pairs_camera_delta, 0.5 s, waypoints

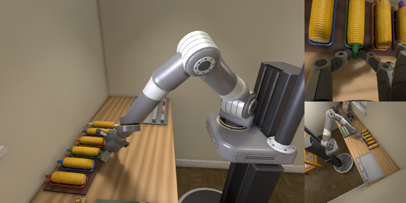R -246 262 876, -55 60 58, 12 -63 76, 11, tips 0 -19 175, 30 99 175, 0 15 178, -30 96 176. Base. Camera 660, 1 -90 -43

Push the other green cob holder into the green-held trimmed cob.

position x=-1 y=+1 z=+1 rotation rx=+0.3 ry=-0.3 rz=-0.2 grip=+7 thumb thumb_x=+0 thumb_y=-4 thumb_z=+0 index index_x=+0 index_y=+0 index_z=+0 middle middle_x=+0 middle_y=+4 middle_z=+1 ring ring_x=+0 ring_y=+0 ring_z=+0 | base forward=+0 left=+0 turn_left=+0.1
